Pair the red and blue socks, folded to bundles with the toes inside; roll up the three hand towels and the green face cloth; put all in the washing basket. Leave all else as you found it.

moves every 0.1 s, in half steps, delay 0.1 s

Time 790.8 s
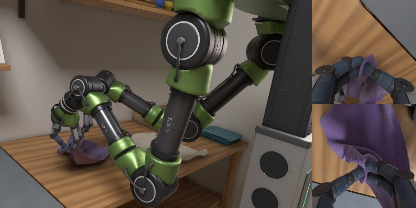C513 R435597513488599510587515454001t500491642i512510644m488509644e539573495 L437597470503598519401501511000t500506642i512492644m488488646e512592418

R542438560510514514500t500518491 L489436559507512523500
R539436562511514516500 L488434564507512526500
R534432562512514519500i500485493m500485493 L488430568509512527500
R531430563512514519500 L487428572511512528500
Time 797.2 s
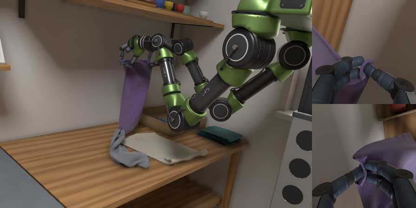C513 R496532624446569548543572445001t500491643i512509645m488508644e586570566 L465532589446569548432431524000t500506642i512492644m488489646e537572512

B500484500
R497498493
hold
hold
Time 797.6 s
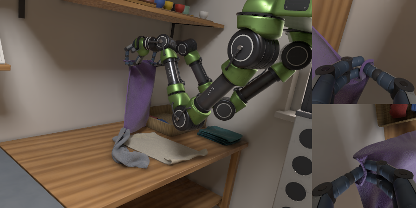C513 R500532628446569548543572445001t500491643i512509645m488508644e592570572 L469532593446569548432431524000t500506642i512492644m488489646e542573518

hold
hold
hold
hold
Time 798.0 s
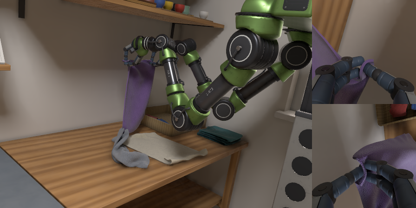C513 R499532627446569548544572445001t500491643i512509645m488508644e592570572 L468532593446569548432431524000t500506642i512492644m488489646e542572518

hold
hold
hold
hold
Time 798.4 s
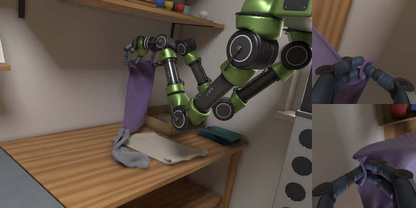C513 R499532627446569548544572445001t500491643i512509645m488508644e592570572 L468532593446569548432431524000t500506642i512492644m488489646e542572518

hold
hold
hold
hold
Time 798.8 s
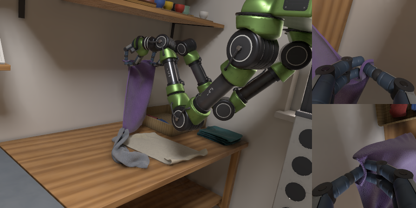C513 R499532628446569548544572445001t500491643i512509645m488508644e592570572 L468532593446569548432431524000t500506642i512492644m488489646e542572518

hold
hold
hold
hold
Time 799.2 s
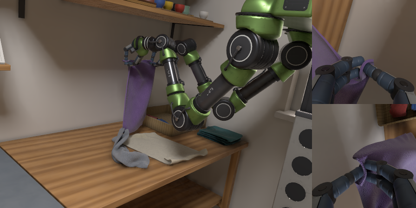C513 R499532627446569548544572445001t500491643i512509645m488508644e592570572 L468532593446569548432431524000t500506642i512492644m488489646e542572518

hold
hold
hold
hold
